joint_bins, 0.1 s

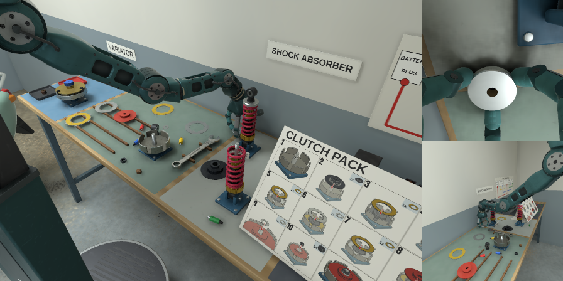R joints 33 46 43 -15 -51 -157, 569 -345 815, 0 0 -100, -63 78 0, 46, tips 0 -31 151, 27 15 152, -27 16 151. Torso joints 663. Base. Camera -305 -619 1442, 73 33 -60, 41 -91 0

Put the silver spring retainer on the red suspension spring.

128 127 135 129 122 126 52 128 128 128 128 128 128 128 128 128 128 128 128 128
